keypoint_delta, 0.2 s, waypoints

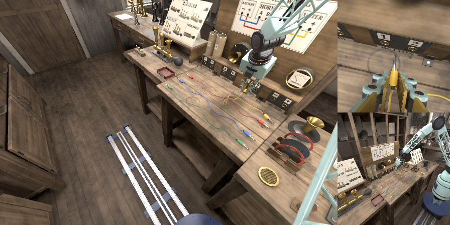R 464 525 651, 24 94 25, 68 2 -74, 16. Camera 603, 0 75 66, 100 0 0

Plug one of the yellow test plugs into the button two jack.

R516505491519500481495499502
